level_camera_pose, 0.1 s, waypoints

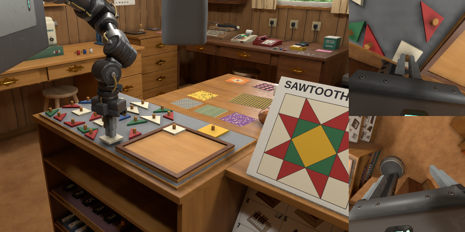R 3 16 223, 0 100 0, 3 0 -100, 110. L -212 469 1020, 0 100 0, 88 0 -48, 10. Base. Camera 1318, 0 37 93, 100 0 0
R501504306500600500503500400110 L447617505500600500588500452010 B500500500

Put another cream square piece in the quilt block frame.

R501504305 L450607503500600500589500454000 B500500499
